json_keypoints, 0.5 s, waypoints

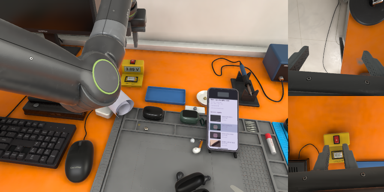R 620 -408 139, 35 2 -94, 7 -100 0, 26. L 607 429 213, 0 0 -100, 0 -100 0, 110. Camera 6 -558 475, 73 13 -67, 16 -99 -2
{"right": {"points": [578.6, -410.7, 252.0, 618.7, -385.4, 139.4, 621.8, -431.2, 139.6]}, "left": {"points": [606.9, 428.4, 333.3, 606.6, 363.5, 213.2, 606.7, 493.5, 213.4]}}

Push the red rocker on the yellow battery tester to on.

{"right": {"points": [552.3, -413.2, 280.3, 588.7, -345.9, 167.5, 597.4, -474.8, 167.4]}, "left": {"points": [606.7, 428.4, 333.3, 606.5, 363.6, 213.3, 606.6, 493.6, 213.4]}}
